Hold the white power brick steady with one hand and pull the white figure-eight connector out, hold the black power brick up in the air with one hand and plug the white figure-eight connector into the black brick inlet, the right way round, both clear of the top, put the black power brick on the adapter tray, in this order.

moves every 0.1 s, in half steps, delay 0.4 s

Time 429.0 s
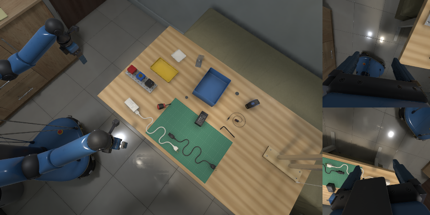C573 R446715268505600504402504520094e371683241 L382715390502600500580499440094e317682348

hold
B501499500
B504497500
B507493499
B511490499
B514487499
B518484498
B521481498
B523479498
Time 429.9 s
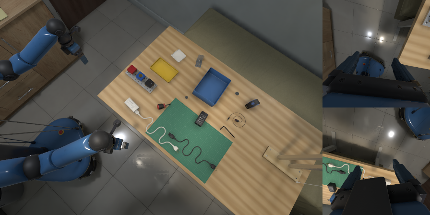C573 R450715266506600504402505520094e375683240 L386715388502600500580498440094e321682347

B525476498
B528474497
B530473497
B531472497
B532470497
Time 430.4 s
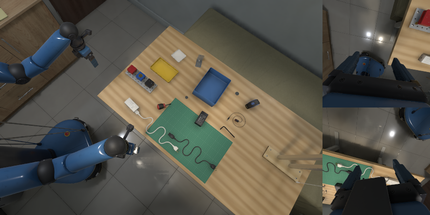C573 R465715261505600503402505521094e391683235 L402715383502600500579499439094e337682343

L500500500 B533470497
B534470497
B534469497
B533469497
B532470497
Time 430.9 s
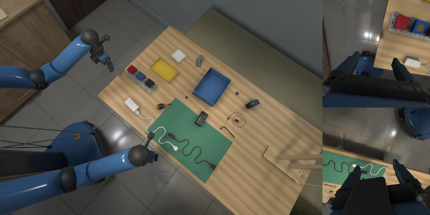C573 R489715252505600503403504522094e414683228 L427715376502600500578499438094e362682336

R498498499 B531472497
B529473497
B527475497
B525477497
B523479498
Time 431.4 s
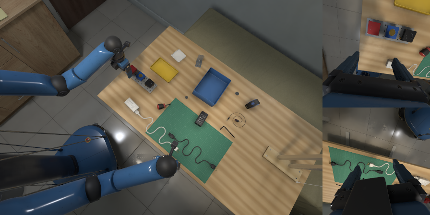C573 R515715243505600504403504523094e437683220 L455715367502600500578499437094e387682328

B520481498
B517485498
B514488499
B511491499
B507494499
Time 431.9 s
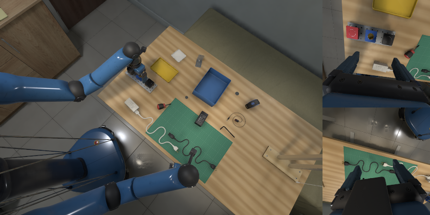C573 R531715236505600503403504524094e455683213 L472715361502600500577499436094e405682323

hold
hold
hold
hold
hold
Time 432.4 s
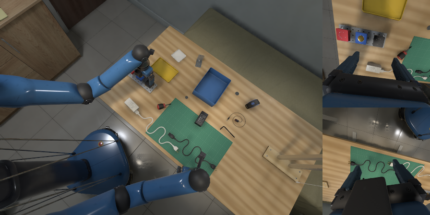C573 R537715234505600503403504525094e461683211 L479715359502600500577499436094e412682321

hold
R498502506503498499460 L499502497499498497478
R488504515505494498460 L494504493497492497500
R472510534510484497460 L486510486493482491500
R457518556515474495500 L481518477487474484500
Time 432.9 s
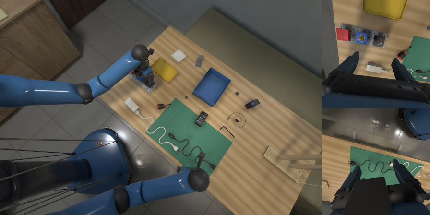C573 R537715234505600503403504525094e461683211 L478715359502600500577499436094e412682321

R446524573519466495500 L477526472481464484500
R436528582523462496466 L474528466476458484500
R432528585526462499500 L473528466472456485500
R432528585525462501500 L471528465468454488500
R432528585525462503500 L471528463466454493500
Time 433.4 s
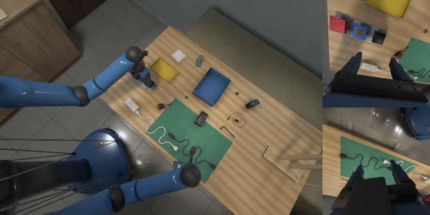C573 R528719246507599516400506506065e453688211 L475719354513599492587485454072e403688318

R430530584524464505500 L471530463463454496500
R430528584523466507500 L471528465460454497500
R430528584522466509500 L471526465460454499500
R429526584523468511500 L471526465456452502500
R429526582523470513500 L473528466453452505500
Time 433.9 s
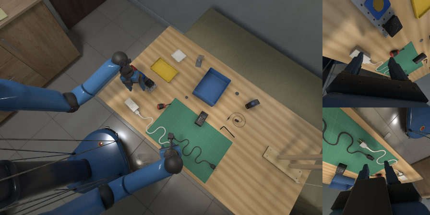C573 R507728272494591540405507469045e442693212 L466729343532590470595469509072e388694312

R430526580522472515500 L474526466452454507500
R429526582521474517500 L476522469456458509500
R429526582519476518500 L481516477466470506500
R431524578516478519500 L488510487479482505500
R438520570514482518500 L496504494490492503500
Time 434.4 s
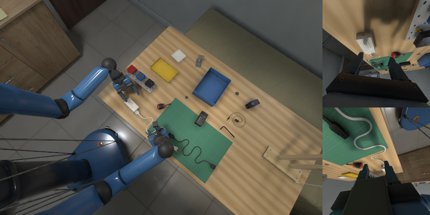C573 R487736295470579553418506444045e440692216 L458736333547574452579489560072e377698305

R450518558511486517500
R468512537504492512500 L500500500500500500500
R485504518502496507500
hold
hold
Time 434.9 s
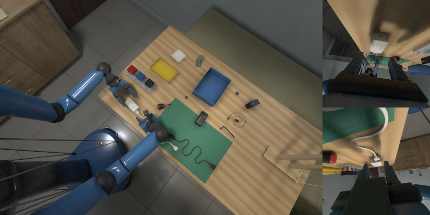C573 R471742313449566555428502431045e444688227 L456738331551568448571500570072e373698302

hold
R500500500
hold
hold
R497504501 L498504499
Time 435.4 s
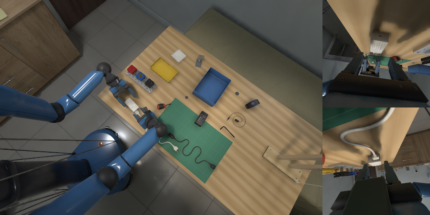C573 R469742316446564555429500430045e445687229 L456738331551568448571500570072e373698302

R497510503 L499510497
R493520506 L501522496
R491530507 L503534497
R491532507 L503536499
R493530508501500498500 L501534498
R494520504 L501522498
R497506501500500500500 L501510498
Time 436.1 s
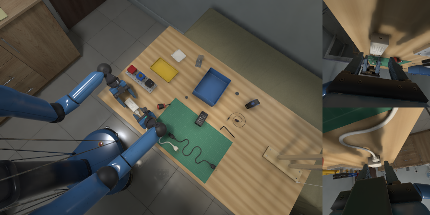C573 R467747317446564554429500430045e445686230 L456743330551568448571500570072e373698301

hold
R500500500 L498502499
R500500500500500500466 L498500499500500500461
hold
hold
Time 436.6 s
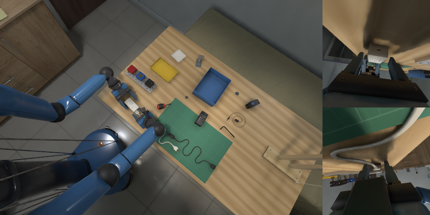C573 R466751318446564555429500430045e446685232 L457748330551568448571500570072e373698302

L500500500
hold
hold
hold
hold
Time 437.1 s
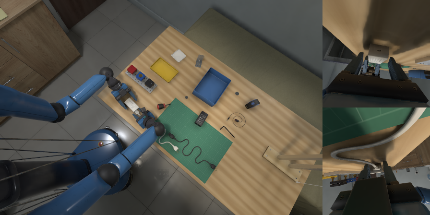C573 R466751318446564555429500430025e446685232 L457748330551568448571500570066e373698302

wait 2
R501500496
R505500493
R511500489
R515500484
R521500480
R524500477
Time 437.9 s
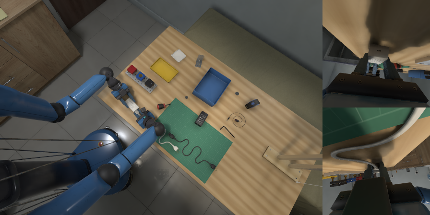C573 R466751318446564555429500430020e446685232 L457748330551568448571500570044e373698302

R525500475 L493500508502500501500
R524500477
R517498485
R510492491 L499500502500500500528
R508476490
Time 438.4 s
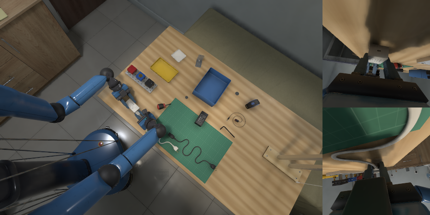C573 R469751315446564555429500429020e448685230 L457748329552568448571500570044e373698301

R512458485503500499500
R518444481506500496500
R521434480511502494500 L501498498
R523428479519502490500 L501496498
R528424479526502484500 L500490500
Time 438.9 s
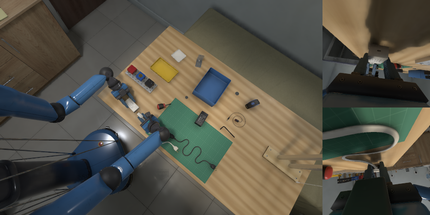C573 R473748311446564555429501430020e447686227 L457748330551568448571500570058e373698302

R534412474531504480500 L497474501
R535400471535504477500 L497458503
R538392468535504477500 L499452502502502501500
R539388466535504477500 L503456499508504501500
R541388467534502474500 L517474489523510502500
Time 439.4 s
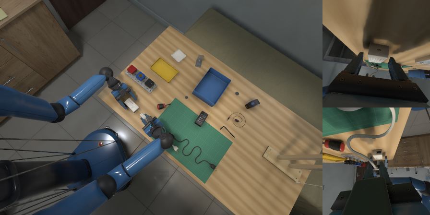C573 R480728305455560566429521433020e442692217 L457746330551568448571500570072e373698301

R541390467530502473500 L531494480538518506500
R542388465528500472500 L546502475553526508500
R540388464528500472500 L555504470562532507500
R540390464526500472500 L559504469564532506500
R538390463524498471500 L561502470565532504500
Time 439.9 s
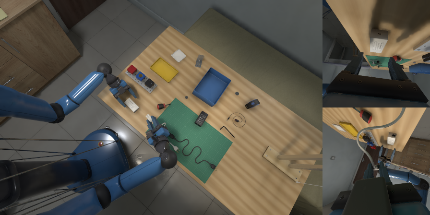C573 R493694294472543586437559450020e441693211 L460737328546578457577490564072e374698301

R537390465522496470500 L561500470563532503500
R538388463521498469500 L561500470561532503500
R538390463521498469500 L561500470561532503500
R536392463519496469500 L564498469563530503500
R536390463516494470500 L564494467563530503500
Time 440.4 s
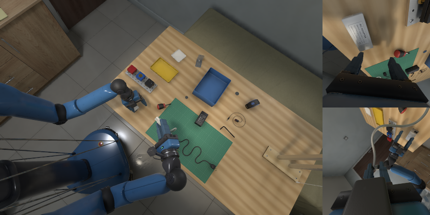C573 R502667285480529593456582465020e450690209 L475738321534594495591469527072e381697299

R536392463514494471500 L564492469564532506500
R534396464513494473500 L564492469565532508500
R530404467511496477500 L562490468563532510500
R524422473509496482500 L551492473553528508500
R519440479507496488500 L538494479542522508500
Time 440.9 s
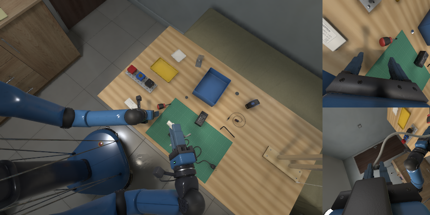C573 R514633273483518597487597480020e468679207 L494737311536582545593473474072e394695292

R511462487506498491500 L521496489524512505500
R505480493 L508498497510506502500
R501492498501500498500
hold
hold
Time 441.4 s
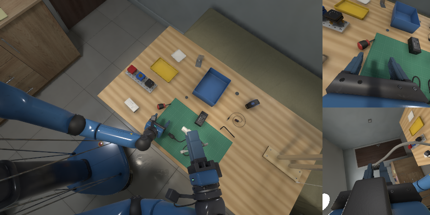C573 R520614266482513597503599487020e481668204 L507736304543560567585498447072e405690285

hold
hold
hold
hold
L500498500
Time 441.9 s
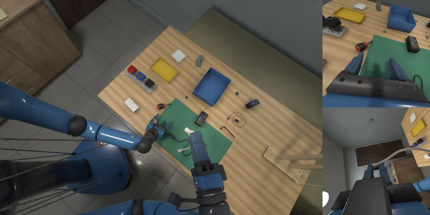C573 R521613266482513598504599488020e481667204 L507735304544559568584500446072e405690285

hold
hold
hold
hold
hold
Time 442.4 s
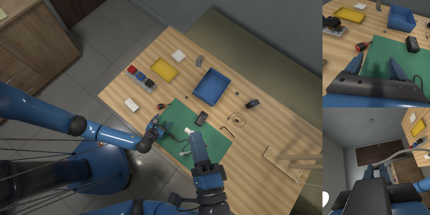C573 R521613266482513598504599488020e481667204 L508735304544559568584500446072e405690285

hold
hold
hold
hold
hold
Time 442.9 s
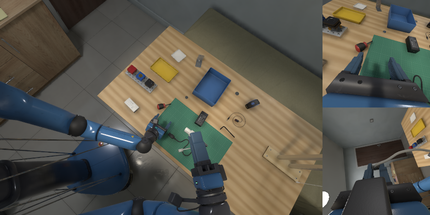C573 R521613266482513598504599488020e481667204 L508735304544559568584500446072e405690285

hold
B502499500
B507497500
B512494500
B517492500
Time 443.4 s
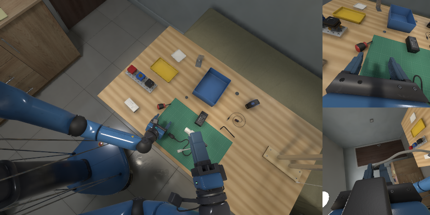C573 R521613266482513598504599488020e481667204 L508735304544559568584500446072e405690285

B521490500
B525488499
B527486499
B530486500
B532485500
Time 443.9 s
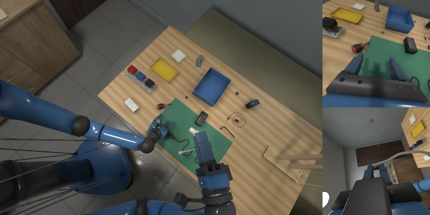C573 R529613266482513598504599488020e489667204 L516735304544559568584500446072e413690285

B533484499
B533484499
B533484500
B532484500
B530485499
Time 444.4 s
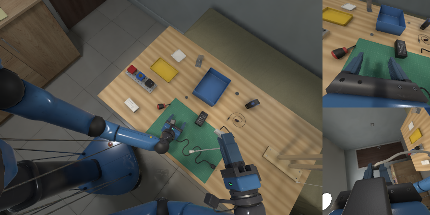C573 R548613265482513598504599488020e508667203 L535735304544559568584500445072e432690284

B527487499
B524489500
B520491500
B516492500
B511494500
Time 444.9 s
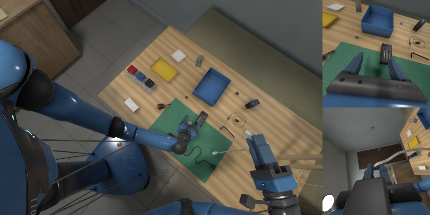C573 R566613264482513598504599488020e527667203 L553735303544559568584500445072e452690284

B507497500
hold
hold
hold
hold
